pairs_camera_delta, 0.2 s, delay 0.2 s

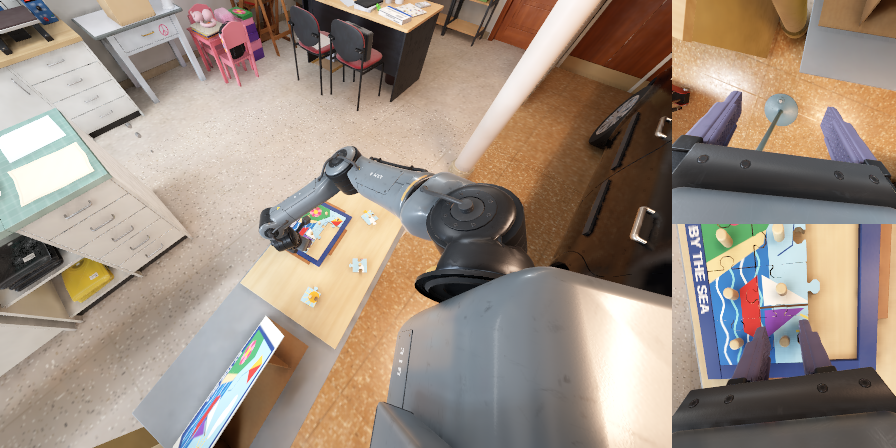R -132 74 943, 17 12 98, 90 38 -20, 36. L -204 721 394, -26 51 82, 52 -65 56, 94. Base. Head -73 61. Camera 903, 0 -48 -88

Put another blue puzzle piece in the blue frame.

R: position x=+12 y=-12 z=-31 rotation rx=+0.0 ry=-1.3 rz=-2.2 grip=+23 | L: position x=+0 y=+0 z=+0 | base forward=+0 left=+0 turn_left=+0.0
